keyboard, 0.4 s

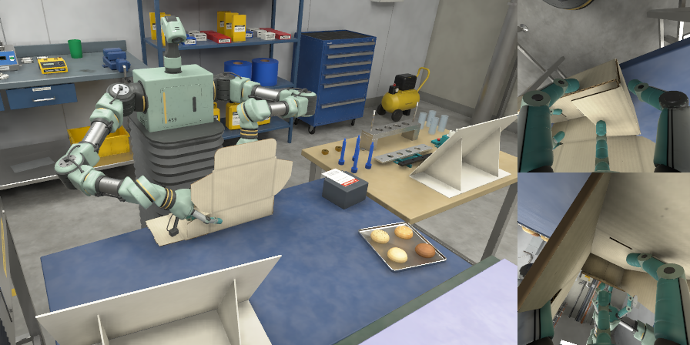R -116 716 1057, 78 51 38, -43 -2 90, 78, tips 0 -48 147, 40 23 146, -41 24 147. L -13 686 1223, -2 97 -24, 80 16 58, 85, tips 0 48 147, 43 -24 147, -44 -31 146. Base. Camera 764, 2 47 88, 100 -4 0

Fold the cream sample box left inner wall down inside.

R> z28 L> d1 f3 s1 i6 e2 j3 x5 middle 3 3 1
